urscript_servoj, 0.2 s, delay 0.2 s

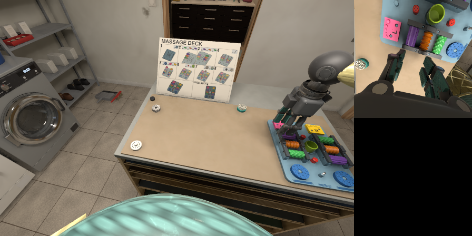R joints 126 55 61 123 -73 -81 -38, 604 -232 119, 1 -1 -100, -99 -17 -1, 47. Torso joints 532. Camera 126 26 541, 65 23 -73, 34 -94 0
servoj([2.2010, 0.9609, 1.0623, 2.1468, -1.2771, -1.4138, -0.6681])
rq_move(148)
set_torso([0.532])

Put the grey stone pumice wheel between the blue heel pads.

servoj([2.1488, 0.7391, 1.1141, 2.1191, -1.2371, -1.3220, -0.4982])
